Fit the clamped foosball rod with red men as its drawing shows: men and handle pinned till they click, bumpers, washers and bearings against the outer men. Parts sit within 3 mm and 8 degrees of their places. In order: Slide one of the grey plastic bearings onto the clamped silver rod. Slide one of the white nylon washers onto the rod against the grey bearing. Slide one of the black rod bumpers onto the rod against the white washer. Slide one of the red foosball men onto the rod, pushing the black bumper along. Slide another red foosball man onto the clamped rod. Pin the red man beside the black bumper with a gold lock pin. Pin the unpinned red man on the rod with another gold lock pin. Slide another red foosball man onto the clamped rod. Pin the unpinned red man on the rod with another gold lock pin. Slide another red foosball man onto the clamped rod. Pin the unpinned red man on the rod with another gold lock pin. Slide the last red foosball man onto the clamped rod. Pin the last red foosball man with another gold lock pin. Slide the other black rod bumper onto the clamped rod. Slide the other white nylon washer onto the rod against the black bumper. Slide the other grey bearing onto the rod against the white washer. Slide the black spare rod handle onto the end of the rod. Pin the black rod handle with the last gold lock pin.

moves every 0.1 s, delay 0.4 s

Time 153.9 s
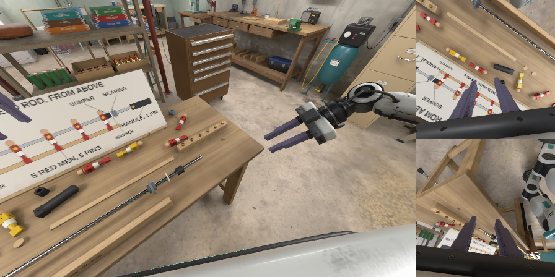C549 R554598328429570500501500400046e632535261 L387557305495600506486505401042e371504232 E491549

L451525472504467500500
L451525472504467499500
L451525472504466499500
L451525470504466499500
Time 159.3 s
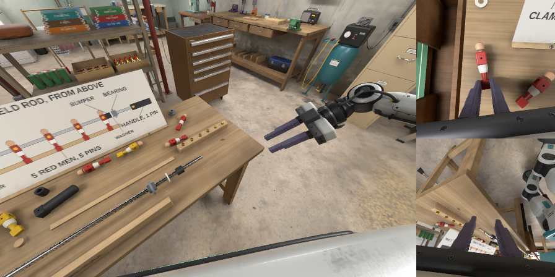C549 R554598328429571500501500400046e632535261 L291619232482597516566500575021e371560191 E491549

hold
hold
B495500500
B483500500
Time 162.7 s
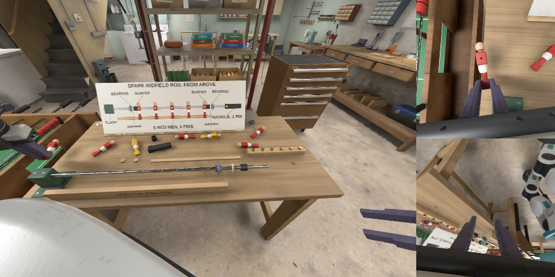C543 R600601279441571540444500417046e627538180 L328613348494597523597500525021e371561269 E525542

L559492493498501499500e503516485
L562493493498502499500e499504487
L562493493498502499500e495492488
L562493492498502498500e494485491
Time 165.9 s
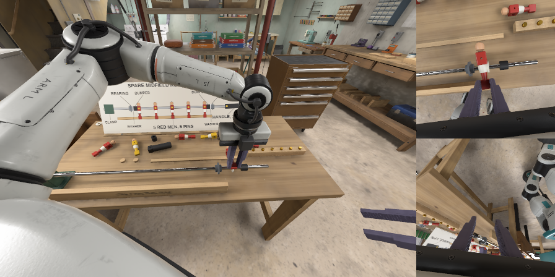C543 R600600279441571539444500417046e627538180 L525598323496600506600503507021e455515323 E525542

L548509496500501498500
L533513497
L517518499501501499500
L504521501
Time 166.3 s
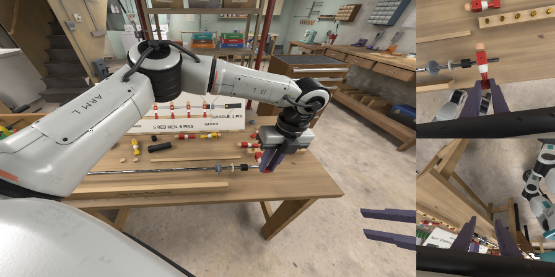C543 R600600279441571539444500417046e627538180 L552600320497600503600503505021e480521316 E525542

L498517501500500499500
L497511501
L498505501
hold
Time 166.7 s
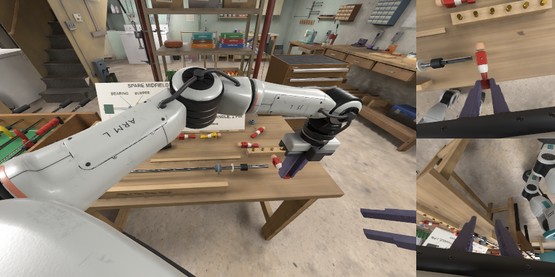C543 R600600279441571539444500417046e627538180 L567605317498600502600502504021e495529307 E525542

hold
hold
hold
L498500500
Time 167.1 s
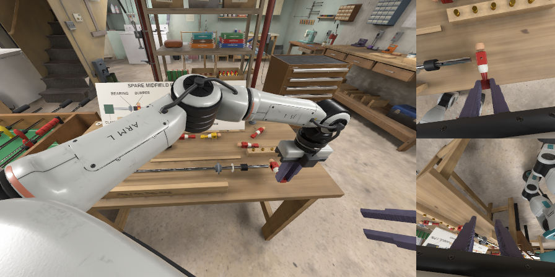C543 R600600279441571540444500417046e627538180 L566611318499600502600501504021e494531308 E525542

L496500501501500499500
L496499501
L496499501500500499500
L495500500
L493500500
L492500500
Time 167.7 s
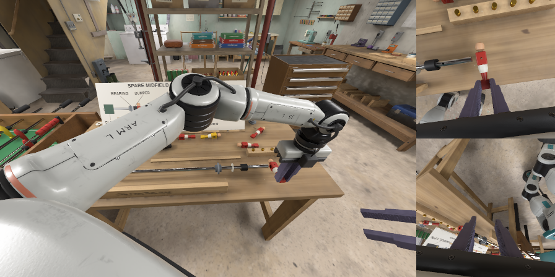C543 R600600279441570540444500417046e627538180 L566611318499600503600501504021e492531309 E525542

L491500499
L487500499
L482500499
L477500499e481491511
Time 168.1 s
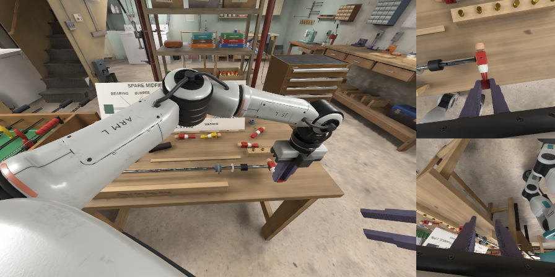C543 R600600279441570540444500417046e627538180 L563611318500600503600500504021e489529311 E525542

L475500499e480488510
L472500499e476491511
L470499498
L466500498
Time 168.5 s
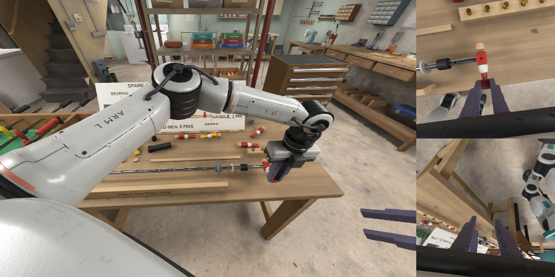C543 R600600279441570540444500417046e627538180 L558611318500600503600500504021e484527315 E525542

L463500498
L461500498
L458500498
L455500498
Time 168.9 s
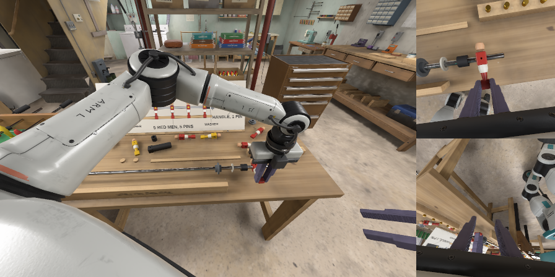C543 R600601279441570539444500417046e627538180 L545611317501600503600499504021e473523320 E525542

L452500498
L449500498
L447500497
L446500497e450496493
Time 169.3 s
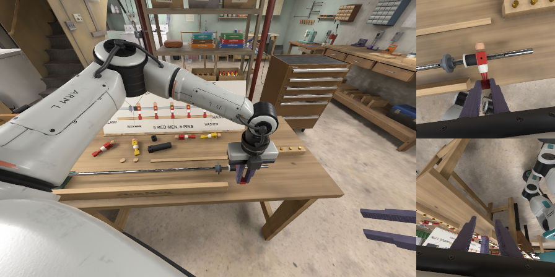C543 R600600279441570540444500417046e627538180 L528611317501600503600499504021e457520324 E525542

L446500497
L446500498
L446500498
L446500498
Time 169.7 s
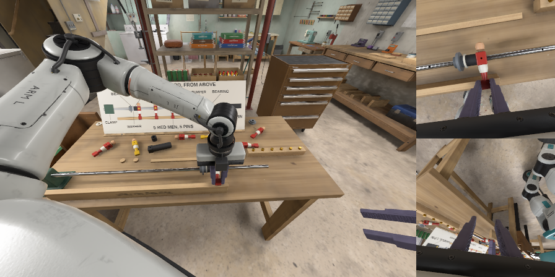C543 R600600279441570540444500417046e627538180 L506611316501600503600499504021e435519325 E525542

L447500498
L446500497
L446500498
L446500498
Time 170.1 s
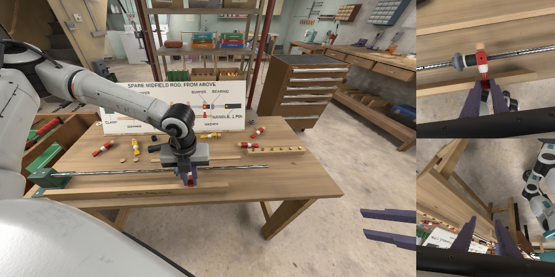C543 R600600279441570540444500417046e627538180 L481611315501600503600499504021e410520318 E525542

L445500498
L445500498
L446500498
L447500498
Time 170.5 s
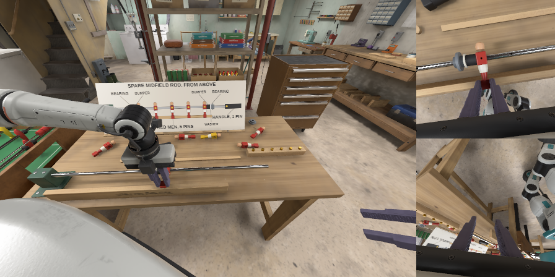C543 R600600279441570540444500417046e627538180 L458611314501600503600498504021e384531300 E525542

L449500498
L454500498e498517458
L458500498
L463500499e499500472
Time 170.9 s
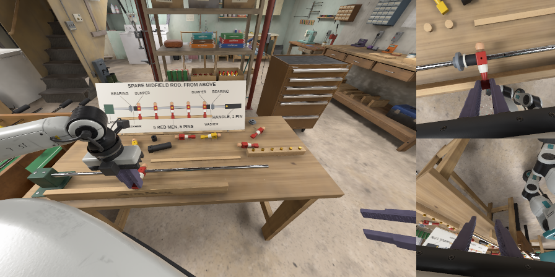C543 R600600279441570540444500417046e627538180 L434611313502600503600498504021e369547272 E525542

L468500499e499494479
L473500499e500497483
L477500499e501501486
L482500499e501501490
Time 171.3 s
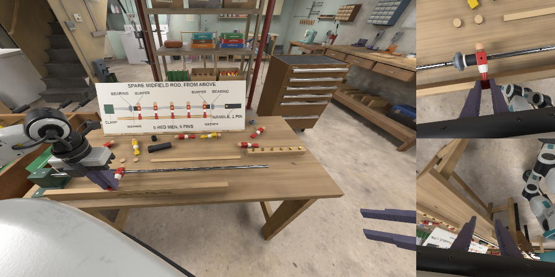C543 R600600279441570540444500417046e627538180 L416611312501600503600499504021e367556252 E525542

L487500500e501501495
L492500500
L496500500
L498502500503500501500
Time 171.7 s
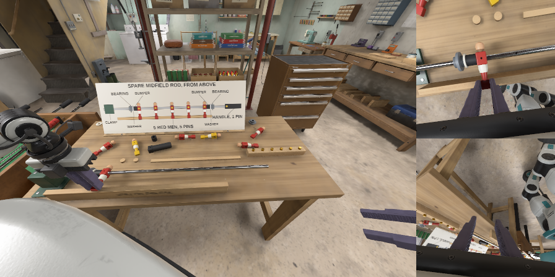C543 R600600279441570540444500417046e627538180 L403611311501600503600499504021e367555243 E525542

L500503500506500501500
hold
hold
hold
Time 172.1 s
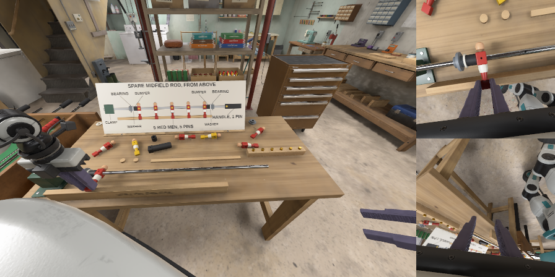C543 R600601279441571540444500417046e627538180 L398611311500600503600500504021e367555241 E525542

L498500500
L497500500
L497500500
L497500500501500500500
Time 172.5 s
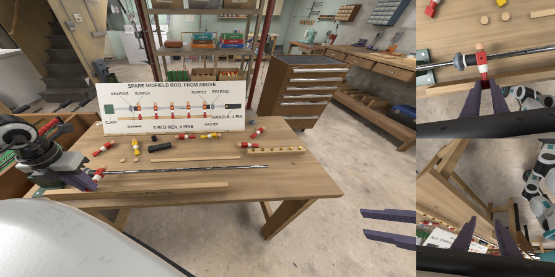C543 R600601279441571540444500417046e627538180 L398612311499600508600500504021e368556238 E525542

L497500500
L498500500
hold
L500500500500500500521
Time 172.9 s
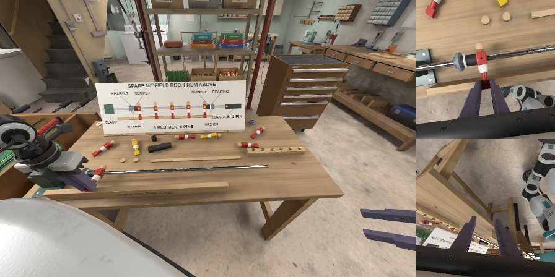C543 R600601279441571540444500417046e627538180 L397612311499600508600500503021e368556237 E525542

hold
hold
hold
hold
hold
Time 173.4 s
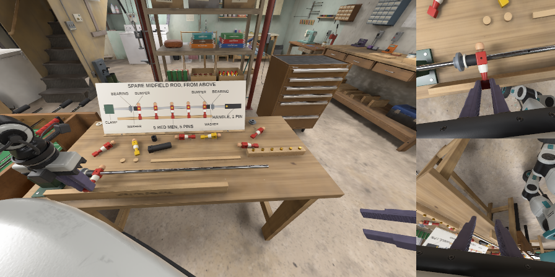C543 R600601279441571540444500417046e627538180 L396612311499600509600500503021e368556236 E525542

L500499500
L500495500
L500488500e498493502
L499479501e496487503
L497473504499501500500e495483509
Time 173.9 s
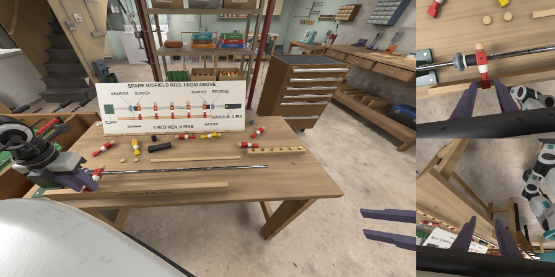C543 R600601279441571540444500417046e627538180 L396612311499600509600500503042e368556236 E525542

L491479514499506500500e495480517
L484489526499511501500
L476500539498515501500
L470508548498519501500
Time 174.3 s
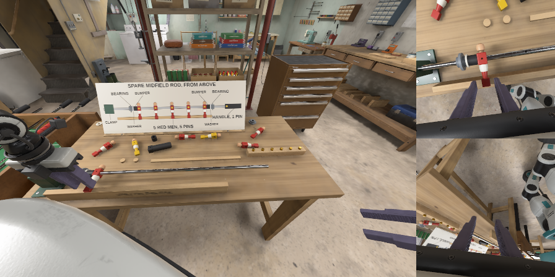C543 R600600279441571540444500417046e627538180 L396608311499600509600500503042e367553237 E525542

L467512551498520501500e501493545
L467513551498521502500e504493547
L467513552499521502500e507489547
L467513551499520502500e512490550
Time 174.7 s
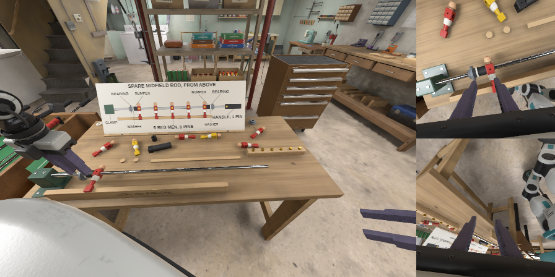C543 R600601279441570540444500417046e627538180 L389601322500600507599501488042e365546248 E525542

L469513548499519501500
L473514541499517501500
L482517525500511502500
L492517510
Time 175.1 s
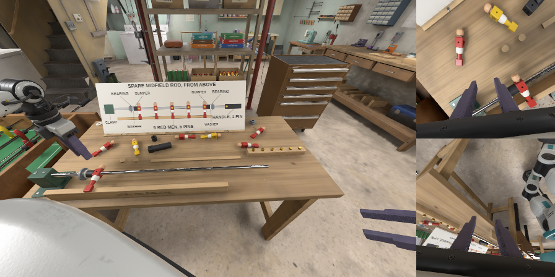C543 R600601279441571539444500417046e627538180 L375606345501600502591500458042e367542269 E525542

L497510503501501501500
hold
hold
hold
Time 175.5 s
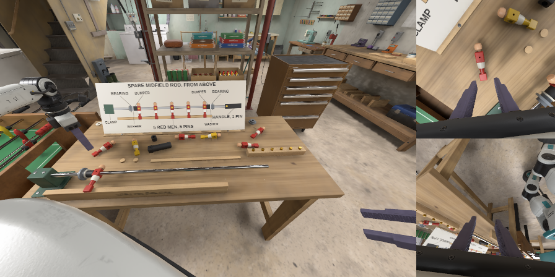C543 R600600279441571540444500417046e627538180 L365612361501600499579499438042e375538288 E525542

L500504499500499500500
L500507499500498500500
L500511499
L501514500500499500500
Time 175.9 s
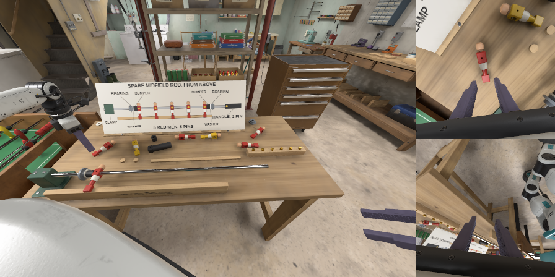C543 R600600279441571540444500417046e627538180 L364615363500600500577500436042e375538289 E525542

L500516500
L500516500
L500513500
L500510500
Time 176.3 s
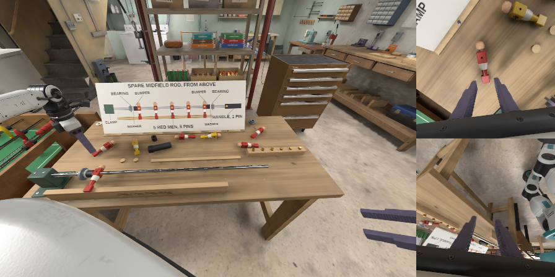C543 R600600279441571540444500417046e627538180 L364618362500600500578500438042e375539289 E525542

L500506500
L500503500
L500501500
hold
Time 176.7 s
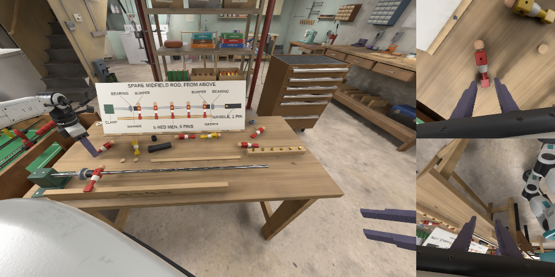C543 R600600279441571540444500417046e627538180 L364625363500600500579500438042e376539291 E525542

L500500500500500500460
L500500500500500500460
L500500500500500500460
hold
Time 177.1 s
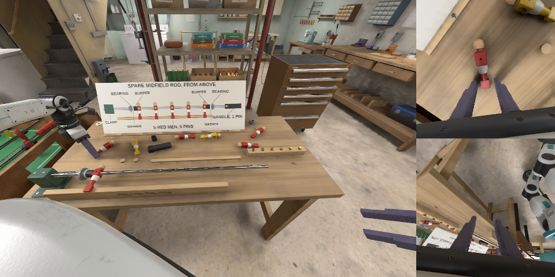C543 R600600279441571540444500417046e627538180 L364627362500600500579500438042e377540291 E525542

hold
L500500500500500500477
hold
hold
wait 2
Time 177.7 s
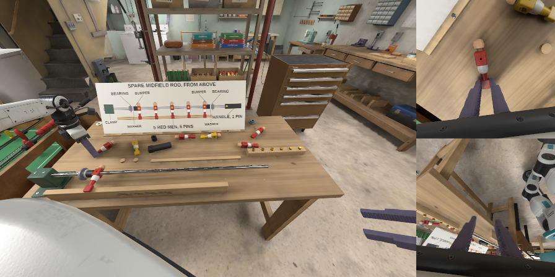C543 R600600279441571540444500417046e627538180 L364627362500600500579500438021e377540291 E525542

hold
L500495500
L500488500
L502479500
L507473498500499500500
L521476495499498500500
L535483492499496500500
L549490490498495500500
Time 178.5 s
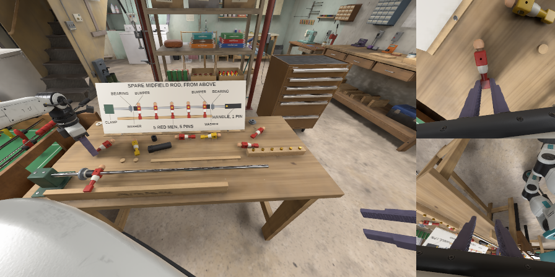C543 R600600279441571540444500417046e627538180 L364623362500600500579500438021e376539290 E525542

L557494488498494499500
L560496487498494499500
L561497487498494499500
L561497487497494499500
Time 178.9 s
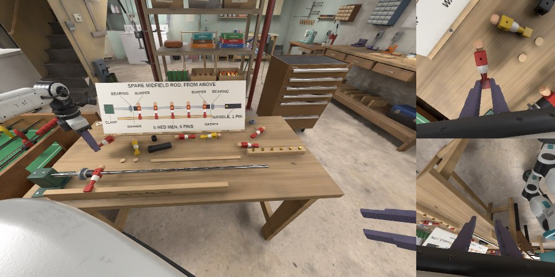C543 R600600279441571540444500417046e627538180 L375614360499600500581500442021e374539286 E525542

L562496487497494499500
L562497487498494499500
Re500501500 L561497487498495500500e514494522
Re500502500 L560496487497494500500e518492526
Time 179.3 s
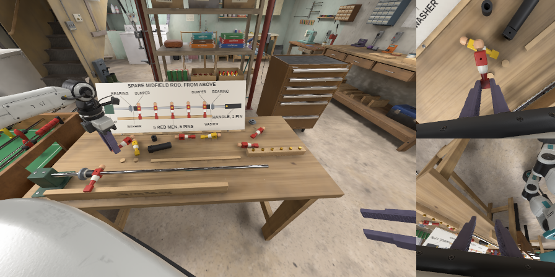C543 R600600279441571539444500417046e627538180 L402612354499600497586499450021e374538286 E525542

L560496488498494499500e522493527
L560497487498494499500e525495528
Re501498500 L560496487498494500500e530494529
L561496487498494500500e535493531
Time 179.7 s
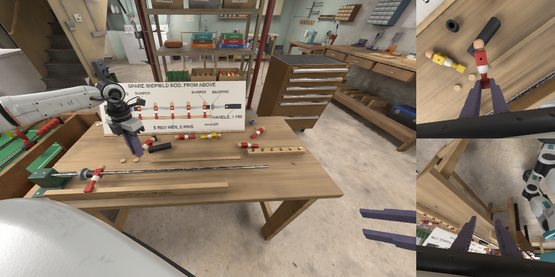C543 R600601279441571539444500417046e627539180 L429611348499600494590498457021e379538294 E525542

L561496488498494500500
L560496488498494500500
L560496487499494499500
L560496487499494500500
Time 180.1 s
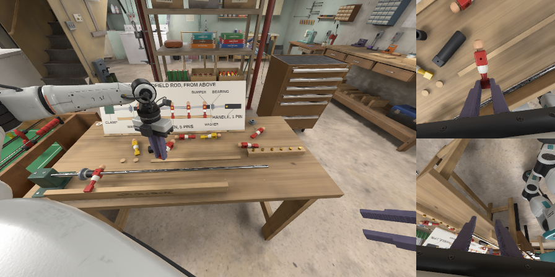C543 R600601279441571540444500417046e627538180 L456609342499600491594497466021e390535308 E525542

L560496487498494500500e551495519
L561496487498494500500e553495515
L561495488499494500500e552496510
Re500498500 L560496487499495500500e554498506
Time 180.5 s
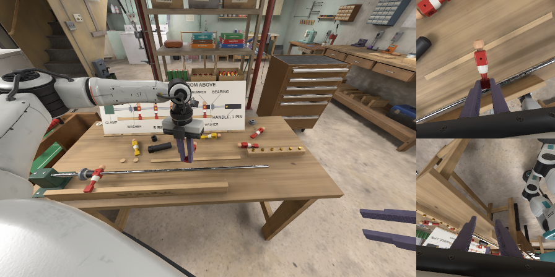C543 R600601279441571539444500417046e627538180 L483607336500599488597497475021e409533320 E525542

L560496488499495500500e555499502
L560496487498494500500
L560496488499494500500
L560497488499494500500
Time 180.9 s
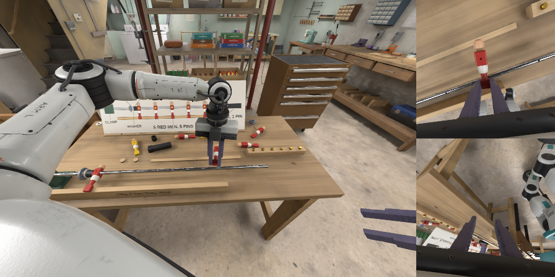C543 R600600279441571539444500417046e627538180 L510605330499599485599498484021e433530327 E525542

L560497488499494500500
L559497488499494500500
L556498489499495500500
L545503491500496500500
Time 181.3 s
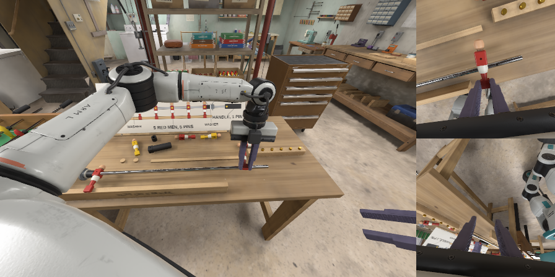C543 R600601279441571539444500417046e627538180 L536604324499598482600500493021e460531325 E525542

L532510494500496500500
L515516498
L502521501
L497517502
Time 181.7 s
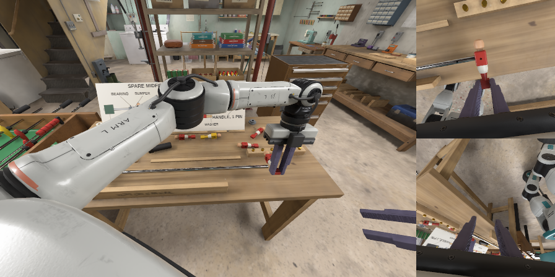C543 R600601279441571539444500417046e627538180 L561603318499598479600501501021e487533313 E525542

L497511501
L498505501
hold
hold
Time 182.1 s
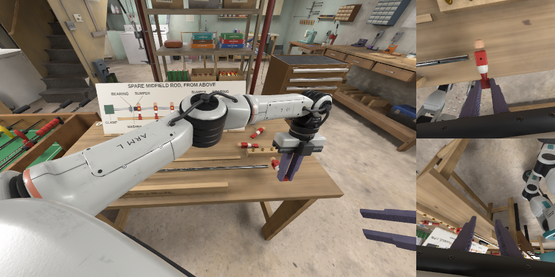C543 R600601279441571539444500417046e627538180 L567610317500598479600501504021e497538305 E525542

hold
L498500500501500500500
L495501501
L495501501501500500500
L496500501501500500500
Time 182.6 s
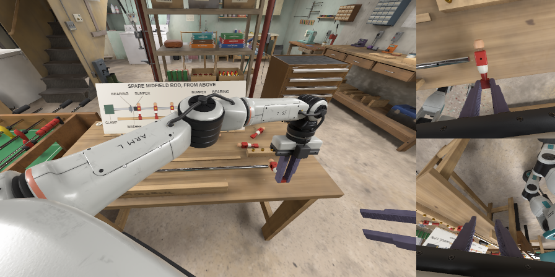C543 R600601279441571540444500417046e627538180 L567612317500598479600501504021e496540306 E525542

L495500500
L493500500
L492500500
L491500500
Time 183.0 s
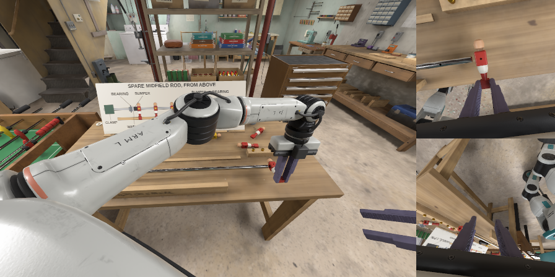C543 R600601279441571540444500417046e627538180 L565612317500598480600501504021e493539309 E525542

L486500499
L481500499
L473500499
L466500498
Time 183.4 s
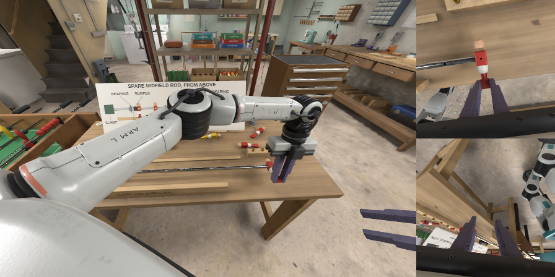C543 R600601279441570540444500417046e627538180 L563612317500598481600501504021e490538312 E525542

L458499498
L452499498
L447500498
L443500497
